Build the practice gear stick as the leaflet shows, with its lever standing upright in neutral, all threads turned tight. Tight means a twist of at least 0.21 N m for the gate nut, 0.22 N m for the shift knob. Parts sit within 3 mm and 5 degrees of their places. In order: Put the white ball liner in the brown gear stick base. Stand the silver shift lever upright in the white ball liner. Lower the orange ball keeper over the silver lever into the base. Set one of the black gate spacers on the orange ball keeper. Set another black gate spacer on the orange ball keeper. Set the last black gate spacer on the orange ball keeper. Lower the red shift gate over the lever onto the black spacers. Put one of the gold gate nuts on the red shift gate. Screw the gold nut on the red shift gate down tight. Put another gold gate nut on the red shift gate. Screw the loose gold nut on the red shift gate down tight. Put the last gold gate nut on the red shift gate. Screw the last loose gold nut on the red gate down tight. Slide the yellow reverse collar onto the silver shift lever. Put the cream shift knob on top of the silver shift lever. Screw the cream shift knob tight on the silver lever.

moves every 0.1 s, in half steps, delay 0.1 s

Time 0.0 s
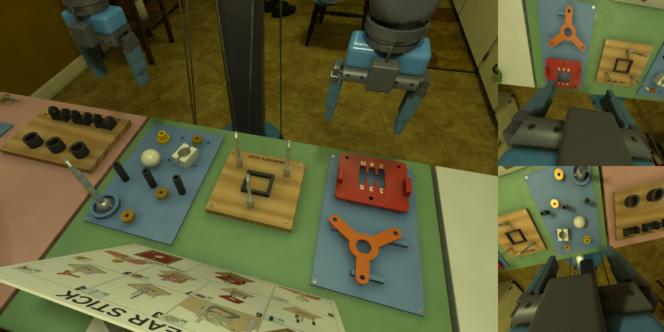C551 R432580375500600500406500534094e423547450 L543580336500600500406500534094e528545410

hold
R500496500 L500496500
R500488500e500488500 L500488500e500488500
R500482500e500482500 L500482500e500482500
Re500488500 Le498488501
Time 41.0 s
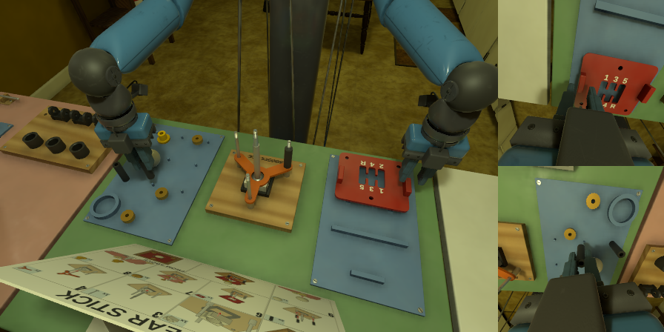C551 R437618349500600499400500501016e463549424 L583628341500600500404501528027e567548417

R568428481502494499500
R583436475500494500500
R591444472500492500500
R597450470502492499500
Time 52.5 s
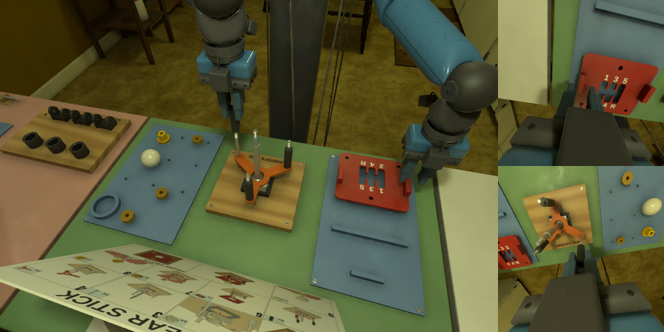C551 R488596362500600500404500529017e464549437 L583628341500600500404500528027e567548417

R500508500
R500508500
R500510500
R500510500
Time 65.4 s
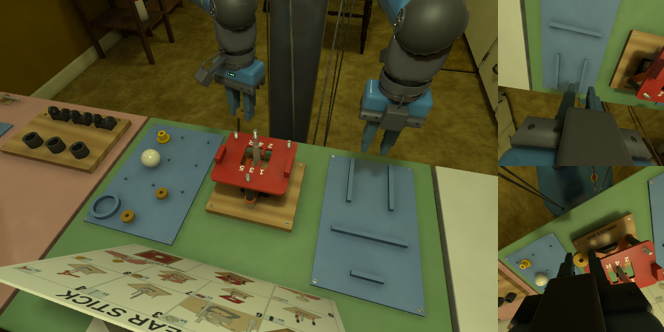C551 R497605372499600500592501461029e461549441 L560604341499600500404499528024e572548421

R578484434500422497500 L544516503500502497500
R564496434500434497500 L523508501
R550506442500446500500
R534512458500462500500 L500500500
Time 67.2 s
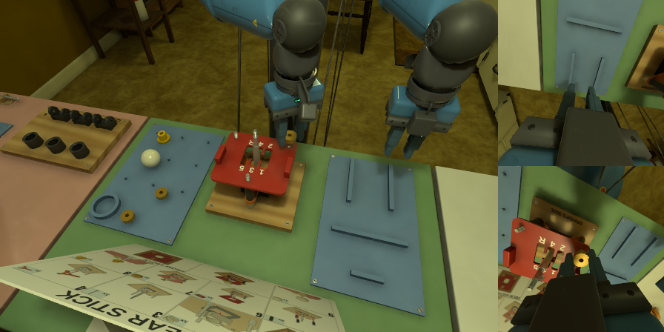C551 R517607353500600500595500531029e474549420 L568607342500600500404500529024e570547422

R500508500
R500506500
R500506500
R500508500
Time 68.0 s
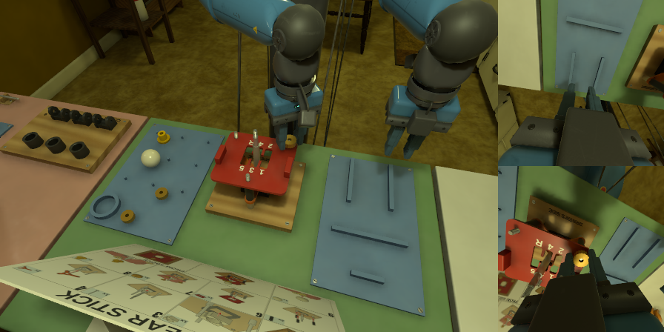C551 R517610353500600500595500531029e474549420 L568607342500600500404500529024e570547422

hold
hold
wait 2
R500500500500548500500
R500500500500598500500
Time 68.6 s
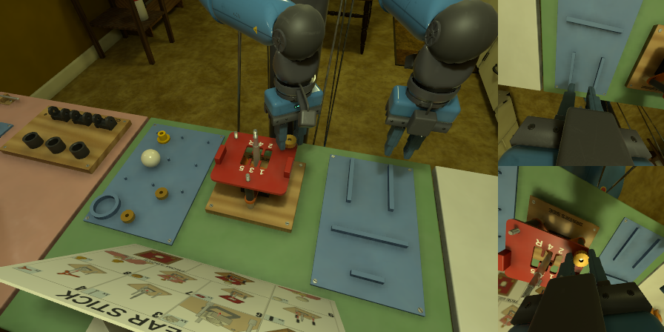C551 R517610353500600500595500531029e474549420 L568607342500600500404500529024e570547422

R500500500500616500500
R500500500500616500500
R502500499500616500500
R502500499500618500500
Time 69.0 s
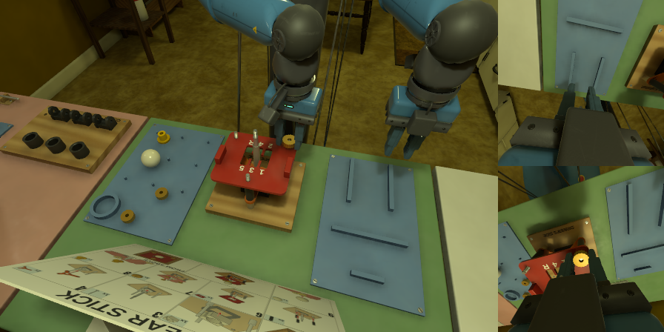C551 R517610353500600500588500453029e474549420 L568607342500600500404500529024e570547422

R502500499498618501500
R502500499498616501500
R502500499499616498500
R500500497499618498500
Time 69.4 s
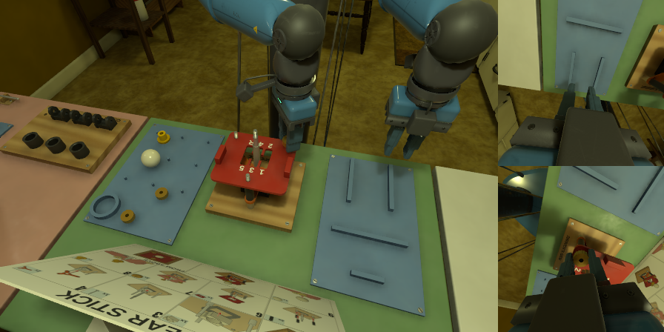C551 R517610353500600500519500402029e474549420 L568607342500600500404500529024e570547422

R500500497499618498500
R500500497499616498500
R500500497500616500500
R500500497498618501500
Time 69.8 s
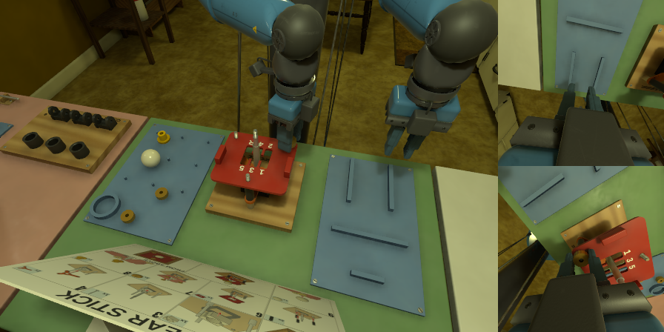C551 R517610353500600500435500424029e473549421 L568607342500600500404500529024e570547422

R500500497498618501500
R499500498497618500500
R499500498497616500500
R499500498500616500500
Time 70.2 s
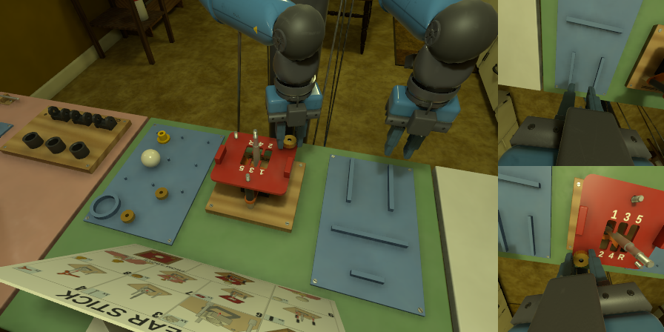C551 R517610353500600500400500503029e473549421 L568607342500600500404500529024e570547422

R499500498500618500500
R499500498500618500500
R499500498500616500500
R499500498498616501500
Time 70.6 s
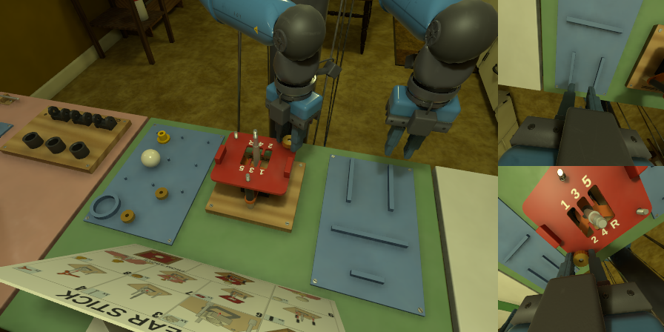C551 R517610353500600500440500580029e474549420 L568607342500600500404500529024e570547422

R499500498498618501500
R499500498499618498510
R500500500499616498500
R500500500498600501500
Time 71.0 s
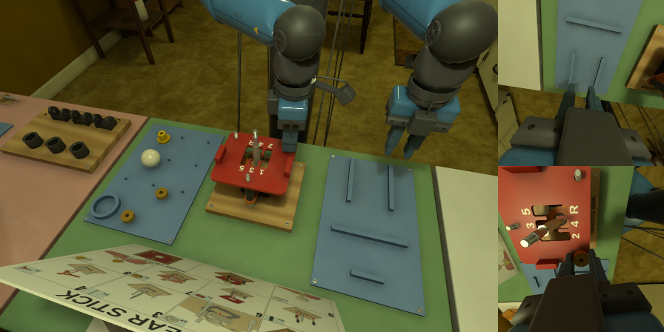C551 R517610353500600500524500597029e474549420 L568607342500600500404500529024e570547422

R500500500498518501500
R500500500500430500500
R500500500500390500500
R500500500500382500500
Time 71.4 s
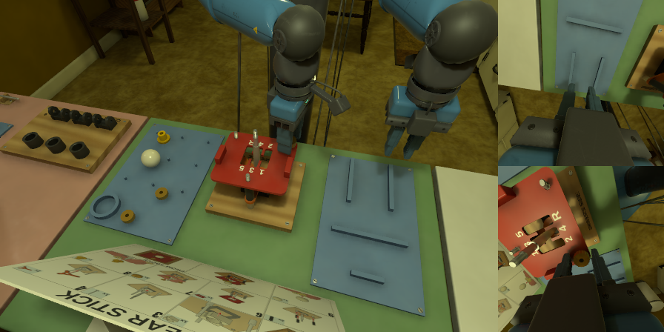C551 R517610353500600500539500592039e474549420 L568607342500600500404500529024e570547422

R498500501501382502500
R500500500501382502500
R500500500500382500500
R499500498500384500500
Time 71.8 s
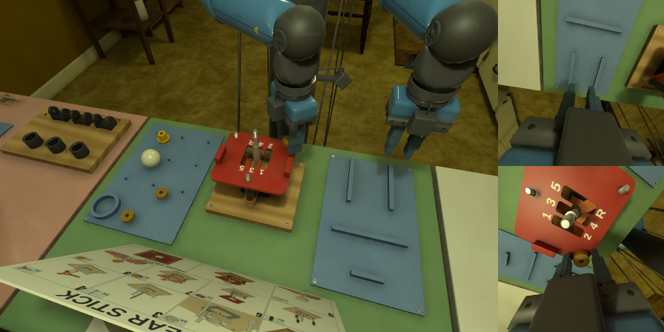C551 R517610353499600500452500588039e474549420 L568607342500600500404500529024e570547422

R500500500500384500500
R500498500500382500500
R500498500500382500500
R500500500501382502500
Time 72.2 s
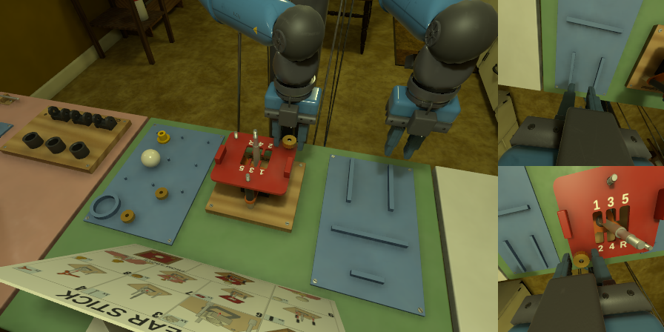C551 R517610353500600499402500518039e473549421 L568607342500600500404500529024e570547422

R500500500501382502500
R500500500500384500500
R500500500500384500500
R501500502500382500500
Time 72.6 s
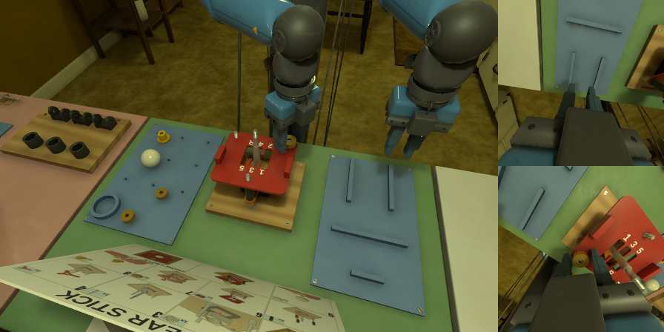C551 R517610353500600499425500434039e473549421 L568607342500600500404500529024e570547422

R501500502500382500500
R500500500500382500500
R500500500500384500500
R500500500500384500500
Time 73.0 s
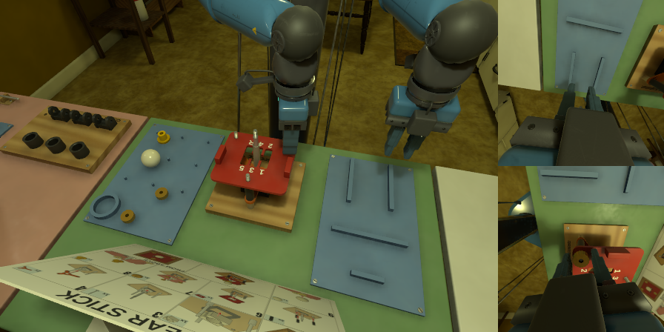C551 R517610353501600500505500400039e473549421 L568607342500600500404500529024e570547422

R500500500498382501500
R500500500498382501500
R500500500501382502500
R500498500501382502481
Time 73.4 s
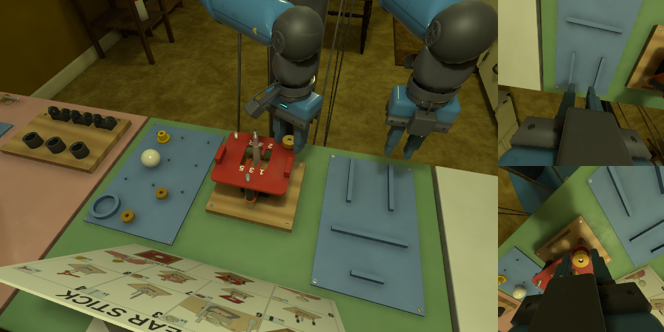C551 R517610353500600500581500441039e473549421 L568607342500600500404500529024e570547422

R500498500500384500500
R498500501500392500500
R498500501500432500500
R500500500500476500500
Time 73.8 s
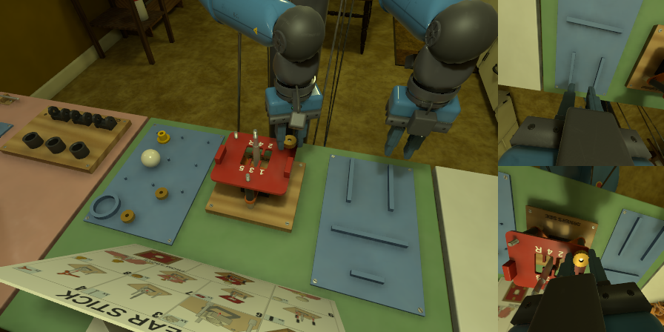C551 R517610353500600500597500524029e474549420 L568607342500600500404500529024e570547422

hold
hold
hold
hold
R498500501500546500500
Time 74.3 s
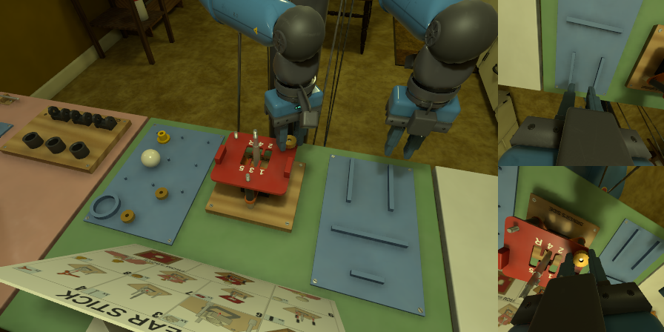C551 R517610353500600500594500534029e474549420 L568607342500600500404500529024e570547422

R498500501500592500500
R500500500500608500500
R500500500500610500500
R500500500500608500500
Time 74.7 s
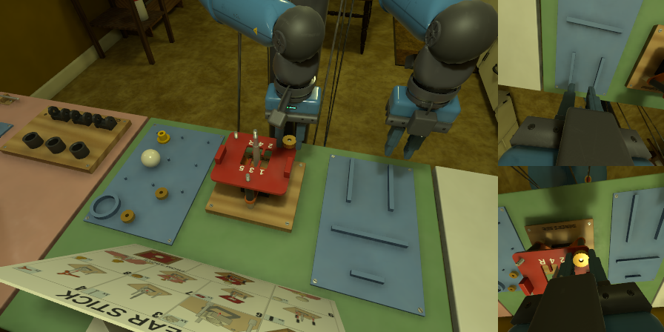C551 R517610353500600500595500470029e474549420 L568607342500600500404500529024e570547422

R500500500500608500500
R500500500500610500500
R500500500500610500500
R502500499500608500500
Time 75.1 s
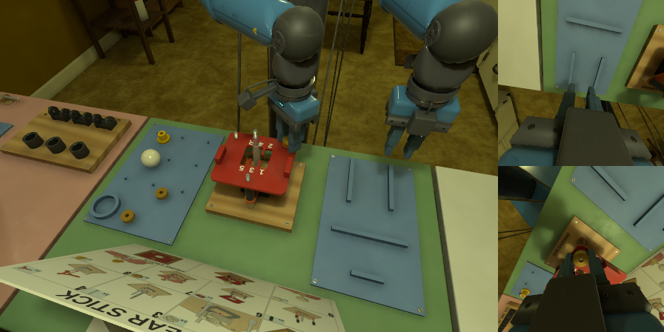C551 R516610353500600500541500409029e474549420 L568607342500600500404500529024e570547422

R502500499500608500500
R502500499500610500500
R502500499500610500500
R502500499500610500500
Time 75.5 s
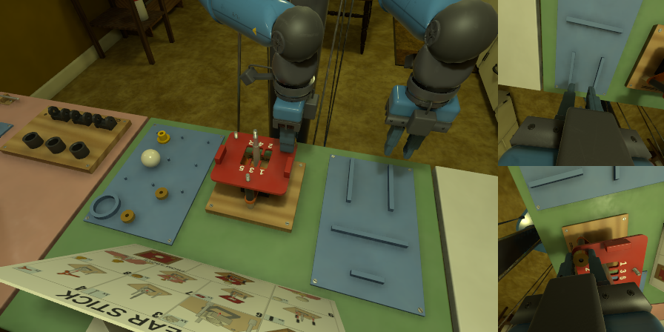C551 R516610353500600500460500408029e474549420 L568607342500600500404500529024e570547422

R502500499500608500500
R500500497500608500500
R500500497500610500500
R500500497500610500500
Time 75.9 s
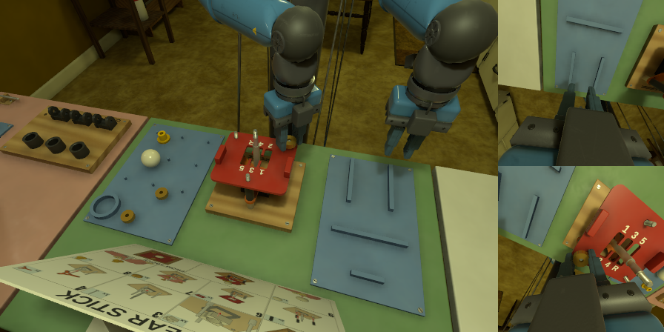C551 R517610354500600500403500477029e473549421 L568607342500600500404500529024e570547422

R500500497500608500500
R500500497498608501500
R500500497498610501500
R500500497500610500500
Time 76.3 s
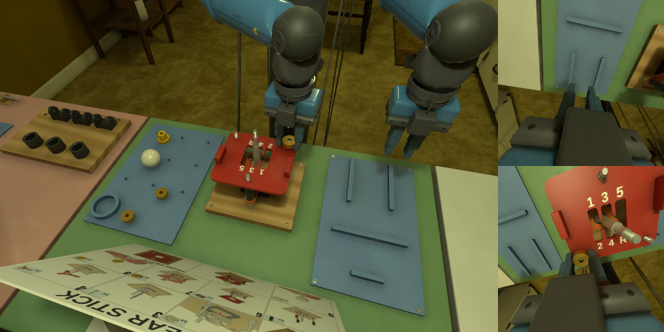C551 R517610354500600500412500548029e473549421 L568607342500600500404500529024e570547422

R499500498500610500500
R499500498500610500500
R499500498500608500500
R499500498500608500500
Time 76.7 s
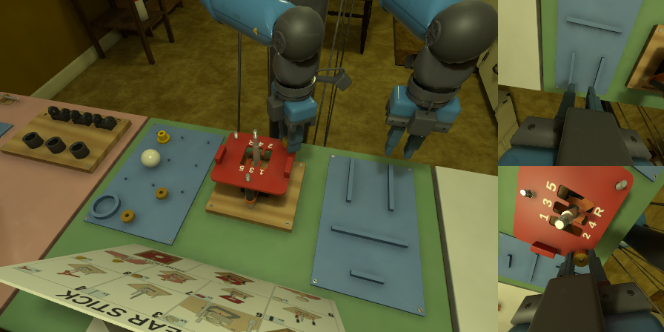C551 R517610353500600500477500597029e473549421 L568607342500600500404500529024e570547422

R499500498500610500510
R499500498500610500500
R497500500500592500500
R497500500500512500500
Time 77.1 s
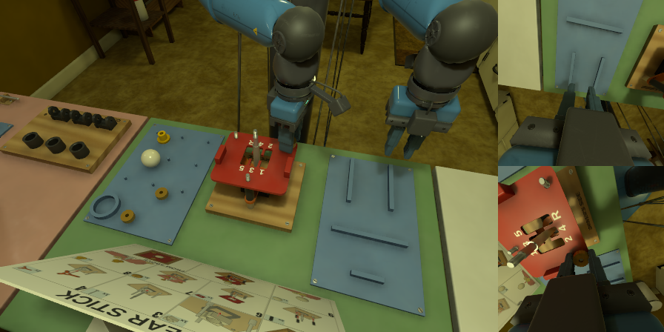C551 R517610353500600500555500584029e474549420 L568607342500600500404500529024e570547422

R497500500501428502500
R500500500500390500500
R501500502500384500500
R501500502500382500500
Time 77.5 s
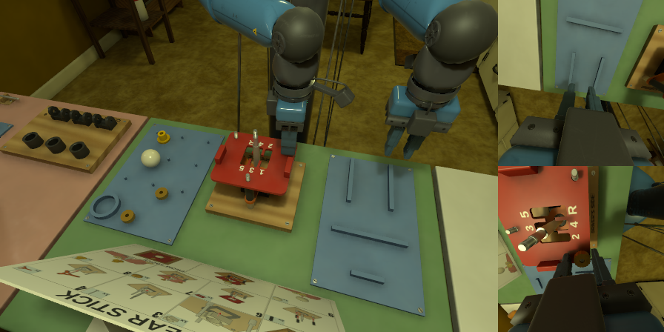C551 R516611353500600500507500600039e474549420 L568607342500600500404500529024e570547422

R500500500500382500500
R500500500500382500500
R500500500500382500500
R500500500500382500500
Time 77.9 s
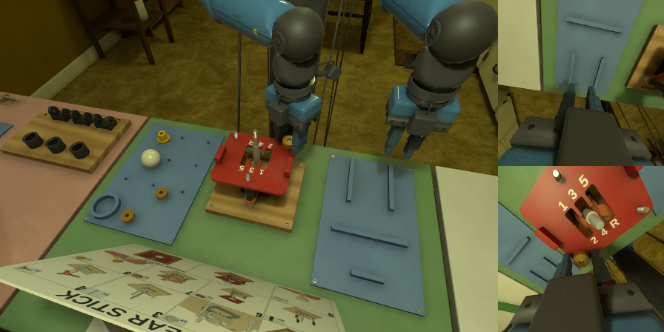C551 R517611353500600500426500567039e473549421 L568607342500600500404500529024e570547422

R500500500500384500500
R500498500500384500500
R500498500500382500500
R500500500500382500500
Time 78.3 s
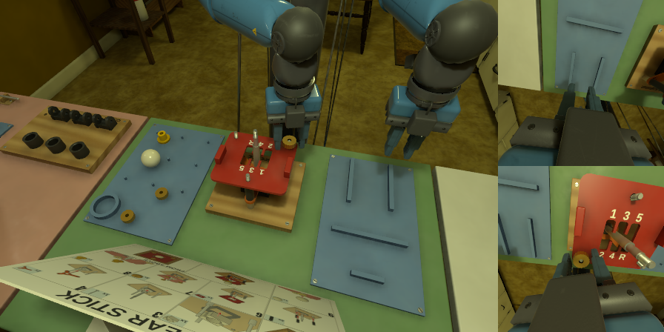C551 R517610353500600500401500485039e473549421 L568607342500600500404500529024e570547422

R500500500500382500500
R500500500500382500500
R500500500500384500500
R500500500500384500500
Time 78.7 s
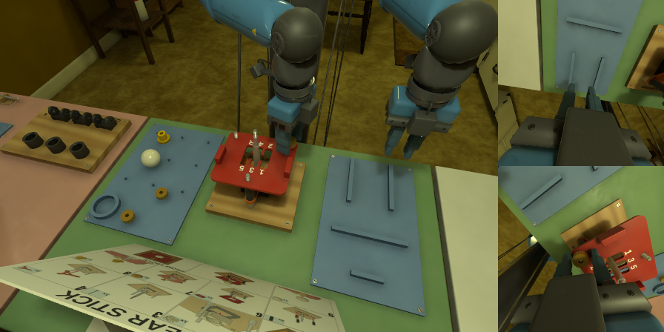C551 R517611353501600500451501413039e473549421 L568607342500600500404500529024e570547422

R500498500500382500500
R500498500498382501500
R500500500498382501500
R501500502500382500500
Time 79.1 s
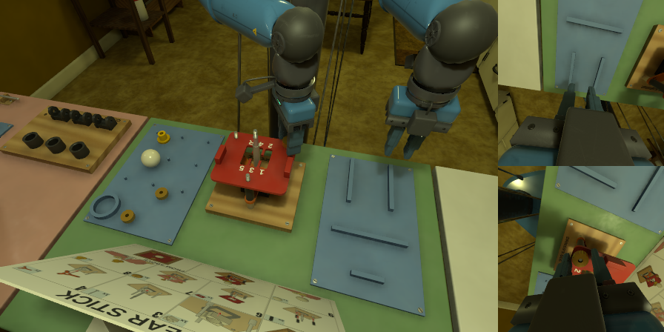C551 R517610353500600500537500407039e474549420 L568607342500600500404500529024e570547422

R501500502500384500500
R500500500500384500500
R498500501500382500481
R500500500500382500500
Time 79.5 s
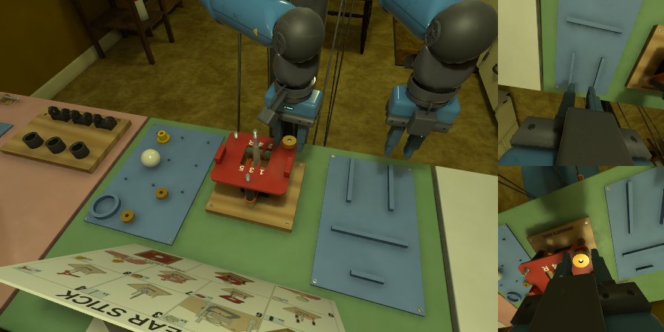C551 R517611353500600500596500471039e474549420 L568607342500600500404500529024e570547422

R500500500500392500500
R500498500500432500500
hold
hold
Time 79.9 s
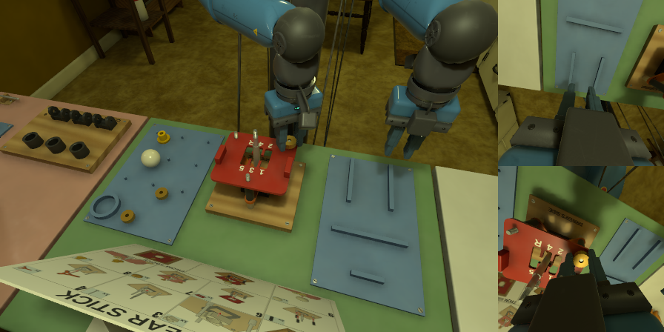C551 R517611353500600500594500534029e474549420 L568607342500600500404500529024e570547422

R500498500500500500500
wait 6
R499498498500550500500
R499498498500600500500
R500498500500616500500
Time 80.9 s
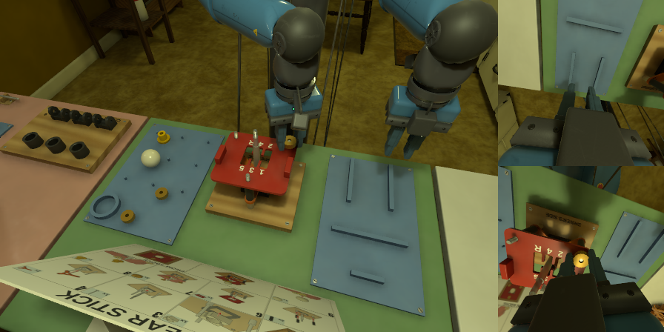C551 R517611353500600500600500508029e474549420 L568607342500600500404500529024e570547422

R500498500500618500500
R500498500500618500500
R500498500500618500500
R500498500500618500500
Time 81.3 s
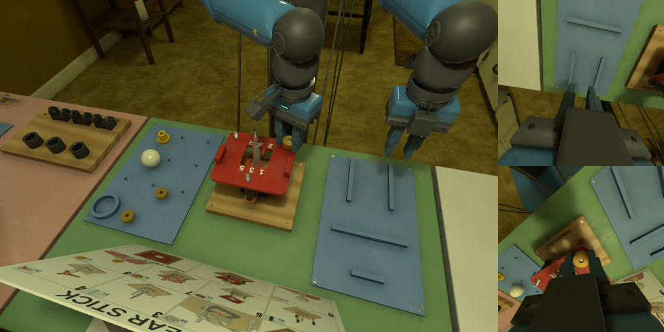C551 R517611353500600500569500427029e474549420 L568607342500600500404500529024e570547422

R500498500500616500500
R502498499500616500500
R500498497500618500500
R500498497500618500500
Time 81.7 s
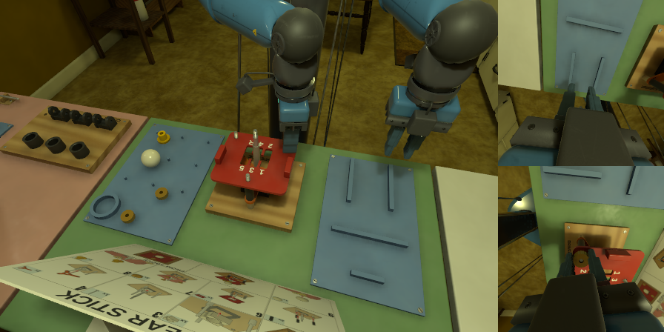C551 R517611353500600500487500401029e473549420 L568607342500600500404500529024e570547422

R500498497500618500500
R500498497500618500500
R500498497500618500500
R500498497500618500500
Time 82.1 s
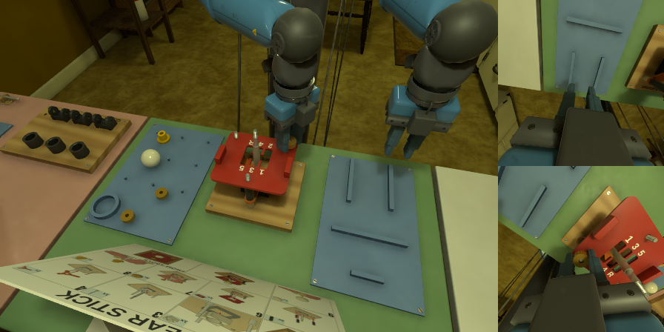C551 R517611353500600500414500449029e473549421 L568607342500600500404500529024e570547422

R500498497500618500500
R500498497498616501500
R500498497498616501500
R500498497500618500500
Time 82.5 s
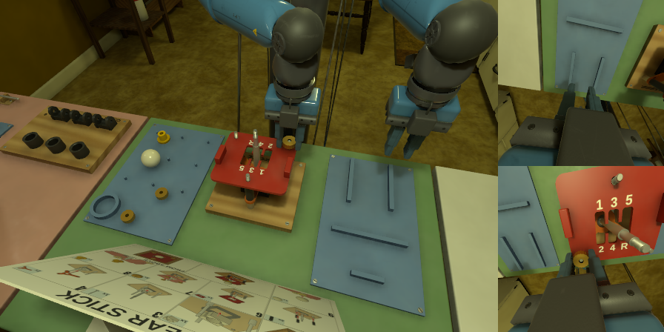C551 R517611353500600500406500535029e473549421 L568607342500600500404500529024e570547422

R499498498500618500500
R499498498498618501500
R499498498498618501500
R499498498500618500500
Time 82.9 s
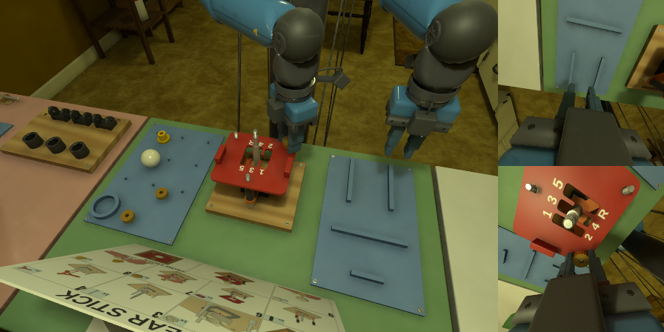C551 R517611353500600500469500595029e473549421 L568607342500600500404500529024e570547422

R499498498500618500510
R499498498500616500500
R499498498500600500500
R500498500500518500500
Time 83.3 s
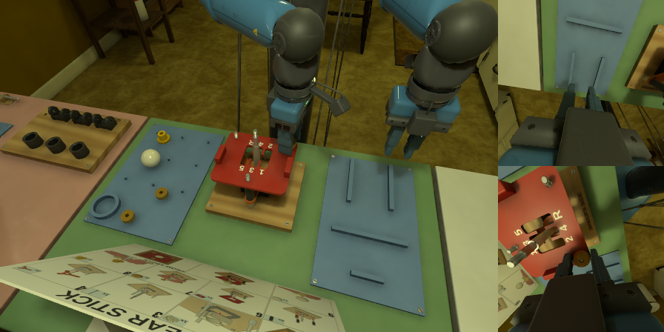C551 R517611353500600500553500585039e474549420 L568607342500600500404500529024e570547422

R500500500500430500500
R498500501500390500500
R500500503500382500500
R501500502500382500500
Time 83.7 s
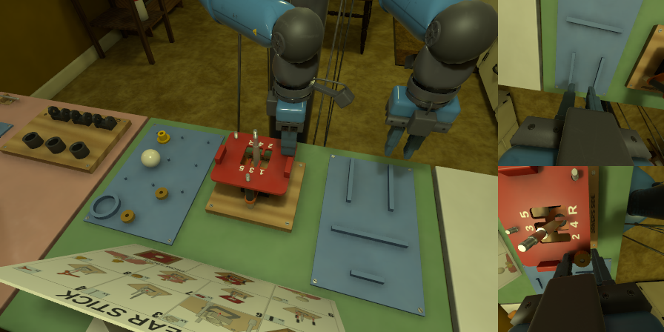C551 R516611353500600500507500600039e474549420 L568607342500600500404500529024e570547422

R500500500500382500500
R500500500500384500500
R500500500500384500500
R500498500500382500500
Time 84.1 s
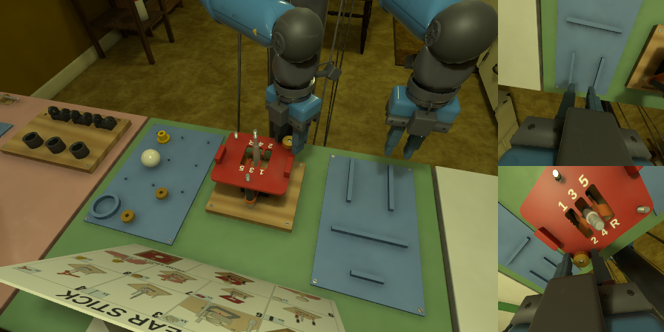C551 R517611353500600500426500568039e473549421 L568607342500600500404500529024e570547422

R500498500500382500500
R500500500500384500500
R500500500500382500500
R500500500500382500500
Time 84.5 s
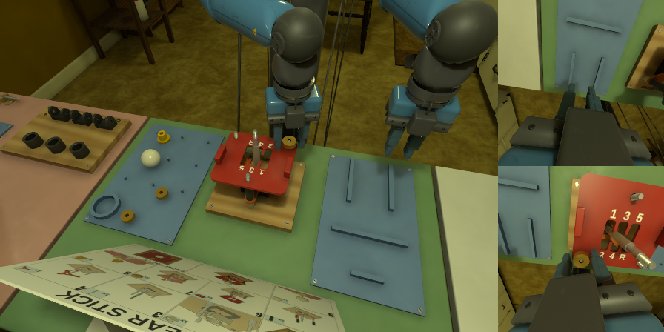C551 R517611353501600500401501485039e473549421 L568607342500600500404500529024e570547422

R500500500498382501500
R500500500498384501500
R500498500500384500500
R500498500500382500500
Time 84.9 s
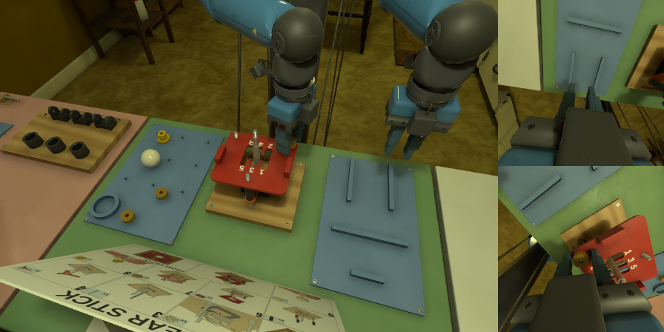C551 R517611353500600500450500413039e473549421 L568607342500600500404500529024e570547422

R500500500500382500500
R500500500500382500500
R500500500500384500500
R500500500500384500500
